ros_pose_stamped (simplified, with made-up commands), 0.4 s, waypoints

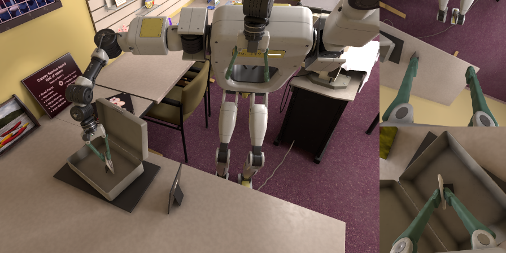R 466 -662 115, 28 33 -90, 51 -85 -15, 5. L 352 -49 539, 0 0 -100, 0 100 0, 124. Camera 1147 -121 1035, -71 -13 -69, -15 99 -3
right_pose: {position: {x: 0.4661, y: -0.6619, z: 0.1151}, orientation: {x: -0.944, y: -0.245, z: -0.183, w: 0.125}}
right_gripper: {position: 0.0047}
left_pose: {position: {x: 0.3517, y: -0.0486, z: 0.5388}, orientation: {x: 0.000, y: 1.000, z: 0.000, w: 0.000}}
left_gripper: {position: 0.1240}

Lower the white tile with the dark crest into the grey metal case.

right_pose: {position: {x: 0.4654, y: -0.6640, z: 0.1071}, orientation: {x: -0.944, y: -0.242, z: -0.186, w: 0.121}}
right_gripper: {position: 0.0002}
left_pose: {position: {x: 0.3516, y: -0.0483, z: 0.5388}, orientation: {x: 0.000, y: 1.000, z: 0.000, w: 0.000}}
